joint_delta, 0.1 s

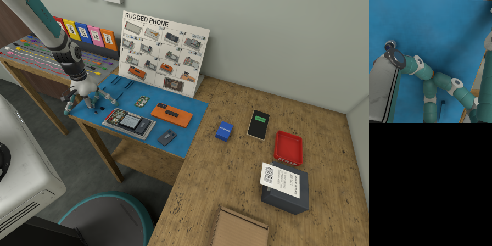R joints -45 43 117 -1 20 -15, 377 317 4, 0 0 -100, 49 87 0, 5, tips 0 -9 133, 105 -34 136, 7 9 134, -7 8 133, -101 -33 139. Torso joints 743. Base. Camera 235 -355 604, 47 40 -79, 69 -72 4

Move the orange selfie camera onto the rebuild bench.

R501500500505499495499t500499500i500500500m500501500r500501500l500500499 B500500500
